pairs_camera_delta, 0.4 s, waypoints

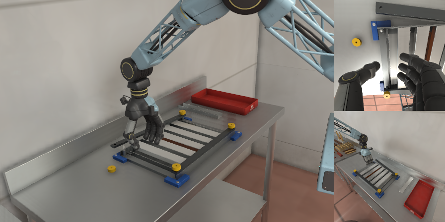R -84 108 1188, 6 91 41, 70 -32 63, 49, tips 0 -37 176, 30 35 178, 0 35 178, -30 35 178. Camera 665, -5 -92 -40

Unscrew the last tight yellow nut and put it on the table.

position x=+59 y=+21 z=-56 rotation rx=+2.7 ry=+40.5 rz=+16.4 grip=+1 thumb thumb_x=+0 thumb_y=-1 thumb_z=+0 index index_x=+0 index_y=+0 index_z=+0 middle middle_x=+0 middle_y=+0 middle_z=+0 ring ring_x=+0 ring_y=+0 ring_z=+0
